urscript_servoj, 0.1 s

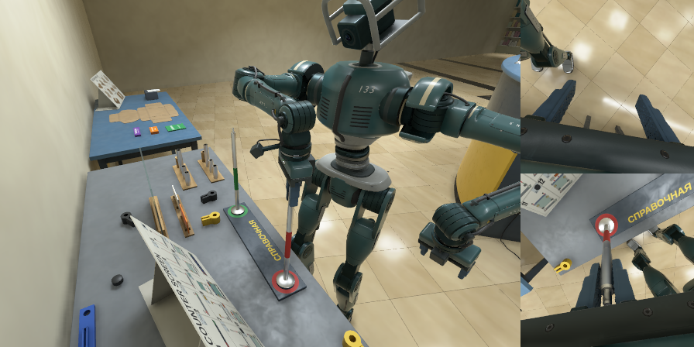R joints 101 -2 -95 69 103 -89 -75, 471 78 331, -2 0 -100, -57 -82 0, 16. L joints 77 86 -103 120 87 -92 25, 230 400 167, -44 7 -90, 17 99 0, 82. Torso joints 488. Base. Camera 895 388 721, -61 -60 -52, -70 71 0
servoj([1.7641, -0.0375, -1.6630, 1.1975, 1.8027, -1.5520, -1.3162]) # right
rq_move(219) # right
servoj([1.3481, 1.5020, -1.8047, 2.0979, 1.5225, -1.5988, 0.4431]) # left
rq_move(65) # left
set_torso([0.488])
set_base([0.000, 0.000, 0.0000])

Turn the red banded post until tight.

servoj([1.7936, -0.0586, -1.7028, 1.1683, 1.8465, -1.5413, -0.8449]) # right
rq_move(229) # right
servoj([1.3494, 1.5035, -1.8034, 2.0963, 1.5245, -1.6008, 0.4396]) # left
set_torso([0.487])
set_base([0.000, 0.000, 0.0003])
